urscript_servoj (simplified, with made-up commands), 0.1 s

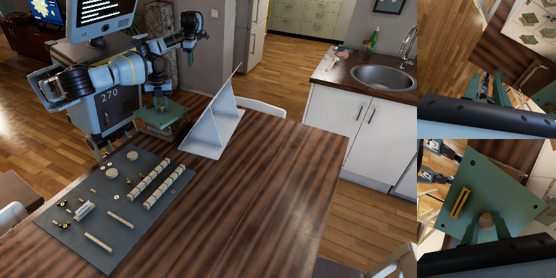R joints 124 12 -97 99 -67 85 -47, 377 10 140, 1 0 -100, 75 66 1, 31. L joints 118 72 -71 126 118 -115 -93, 290 334 217, 1 -1 -100, 44 -90 1, 29. Torso joints 508. Base. Camera 1154 -691 780, -46 63 -63, 81 59 0
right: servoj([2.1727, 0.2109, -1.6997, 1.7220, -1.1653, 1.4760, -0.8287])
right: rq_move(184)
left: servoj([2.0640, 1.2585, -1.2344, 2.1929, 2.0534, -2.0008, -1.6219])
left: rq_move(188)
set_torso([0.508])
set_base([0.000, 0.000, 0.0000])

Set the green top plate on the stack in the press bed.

right: servoj([2.1357, 0.1395, -1.6886, 1.7107, -1.1874, 1.4548, -0.9328])
right: rq_move(197)
left: servoj([2.0620, 1.2569, -1.2356, 2.1936, 2.0533, -1.9994, -1.6199])
set_base([0.000, 0.000, -0.0001])
